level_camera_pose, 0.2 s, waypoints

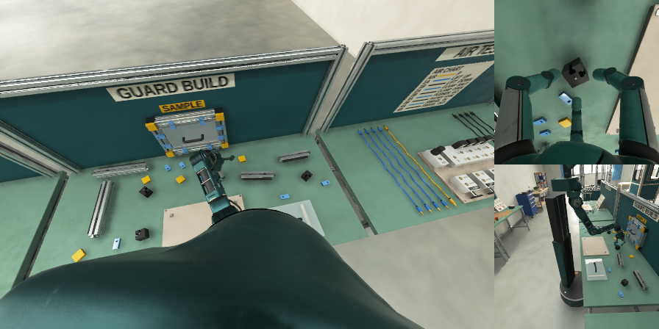R -161 770 424, 0 100 0, -32 0 -95, 60, tips 0 -38 153, 33 19 153, -33 19 153. Base. Camera 841, 0 85 53, 100 0 0
R460693356500600500468500405060t500500500i500500500m500500500 B500500500

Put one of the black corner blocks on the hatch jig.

R460698356500600500468500405060t500500499i500501500m500501500
